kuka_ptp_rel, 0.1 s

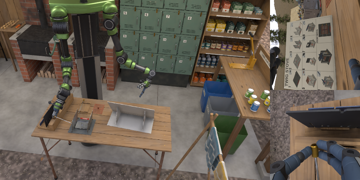R joints 12 -4 89 -39 -43 -158, 485 -417 134, -2 -43 -90, -91 37 -16, 7, tips 0 -13 144, 12 11 146, -12 12 146. L joints 59 11 64 32 -92 -119, 413 420 159, 53 -81 -24, -14 20 -97, 126, tips 0 75 145, 12 -74 147, -12 -74 147. Torso joints 827. Base. Camera 1963 -233 1565, -72 28 -64, 33 94 4

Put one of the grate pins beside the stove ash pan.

R: PTP_REL {A1 -1.07, A2 0.41, A3 -0.98, A4 -1.14, A5 -0.28, A6 1.72}
R: GRIP(0.0)
